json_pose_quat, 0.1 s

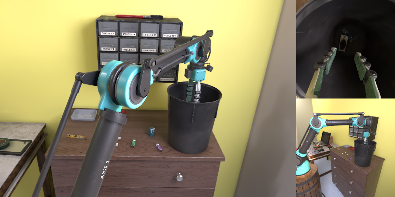R 771 -533 216, 3 0 -100, -98 -18 -3, 51. Camera -183 -174 680, 90 -14 -42, -14 -99 4
{"arm": {"position": [0.771, -0.533, 0.216], "rotation": [0.007, -0.767, 0.641, -0.011], "gripper": 0.051}}

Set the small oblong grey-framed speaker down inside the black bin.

{"arm": {"position": [0.767, -0.532, 0.265], "rotation": [0.008, -0.767, 0.641, -0.026]}}
